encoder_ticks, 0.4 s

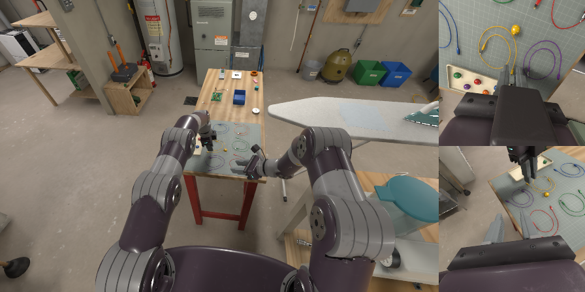R joints -3 35 40 87 103 50 21, 508 -3 106, 33 76 -56, 92 -40 1, 36. L joints -2 76 3 42 9 51 -85, 657 139 43, 13 -12 -98, -98 -13 -11, 15. Torso joints 771. Camera 22 10 792, 65 8 -75, 13 -99 0
2019,2449,2503,3035,3226,2614,2282,36,2022,2914,2086,2524,2145,2631,1077,15,771

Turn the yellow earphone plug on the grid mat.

2019,2449,2503,3035,3226,2614,2282,36,2013,2955,2079,2496,2106,2630,1091,15,771
